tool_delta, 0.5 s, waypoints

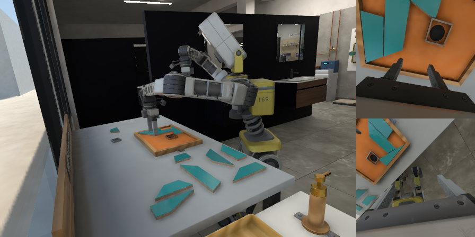R 44 142 1253, 0 100 0, 8 0 100, 110. L -159 324 1033, 0 100 0, 46 0 -89, 64. Base. Camera 386, -2 25 97, 100 8 0

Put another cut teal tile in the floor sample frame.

R500500500500500500500 L450700499499500500500 B500500500
